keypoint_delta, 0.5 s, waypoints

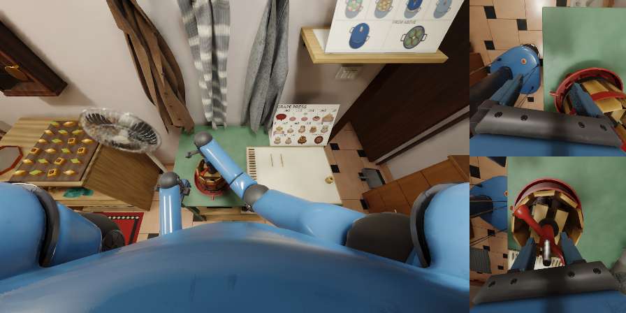R -130 761 381, 0 100 0, -39 0 92, 48. L -260 815 222, 0 100 1, 17 -1 99, 94. Base. Head 0 61. Camera 990, 0 87 49, 100 0 0

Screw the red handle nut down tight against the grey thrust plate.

R577475534503500496499500504 L500500500 B500500500
